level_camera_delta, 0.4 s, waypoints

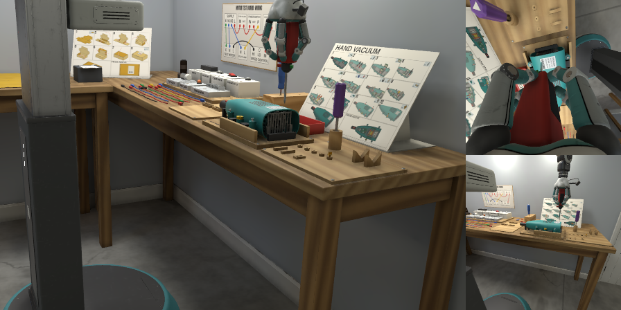R 145 88 1324, 2 100 0, -79 1 61, 38, tips 0 -28 145, 22 -8 145, 16 21 145, -16 20 145, -28 -10 145. Base. Camera 1179, 1 27 96, 100 -4 0

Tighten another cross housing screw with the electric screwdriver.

R433510467501523500485t499544465i451506454m477462465r526460456l554519438 B500500500
